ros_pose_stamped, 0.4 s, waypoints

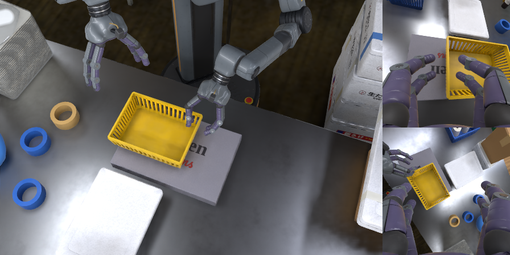R 423 -486 506, 43 -6 -90, 30 -93 20, 151, tips 22 -87 176, 22 87 176, -22 87 176, -22 -87 176. L 536 -275 200, 36 -59 -72, -71 -68 20, 50, tips 22 35 176, 22 -34 176, -22 -34 176, -22 34 176. Camera 1165 -525 1457, -44 15 -88, 39 92 -4
right_pose: {position: {x: 0.4227, y: -0.4855, z: 0.5062}, orientation: {x: 0.960, y: 0.171, z: 0.213, w: 0.067}}
right_gripper: {position: 0.1513}
right_thumb: {thumb_x: 0.0221, thumb_y: -0.0874, thumb_z: 0.1760}
right_index: {index_x: 0.0221, index_y: 0.0872, index_z: 0.1761}
right_middle: {middle_x: -0.0221, middle_y: 0.0872, middle_z: 0.1761}
right_ring: {ring_x: -0.0221, ring_y: -0.0872, ring_z: 0.1761}
left_pose: {position: {x: 0.5365, y: -0.2754, z: 0.2003}, orientation: {x: 0.867, y: -0.332, z: 0.293, w: 0.228}}
left_gripper: {position: 0.0500}
left_thumb: {thumb_x: 0.0221, thumb_y: 0.0353, thumb_z: 0.1763}
left_index: {index_x: 0.0221, index_y: -0.0338, index_z: 0.1761}
left_middle: {middle_x: -0.0221, middle_y: -0.0338, middle_z: 0.1761}
left_ring: {ring_x: -0.0221, ring_y: 0.0337, ring_z: 0.1758}

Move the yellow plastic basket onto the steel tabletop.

right_pose: {position: {x: 0.4227, y: -0.4846, z: 0.5065}, orientation: {x: 0.960, y: 0.171, z: 0.213, w: 0.066}}
left_pose: {position: {x: 0.5336, y: -0.2857, z: 0.1928}, orientation: {x: 0.874, y: -0.327, z: 0.286, w: 0.216}}
left_gripper: {position: 0.0506}
left_thumb: {thumb_x: 0.0221, thumb_y: 0.0352, thumb_z: 0.1763}
left_index: {index_x: 0.0221, index_y: -0.0348, index_z: 0.1762}
left_middle: {middle_x: -0.0221, middle_y: -0.0348, middle_z: 0.1762}
left_ring: {ring_x: -0.0221, ring_y: 0.0344, ring_z: 0.1762}
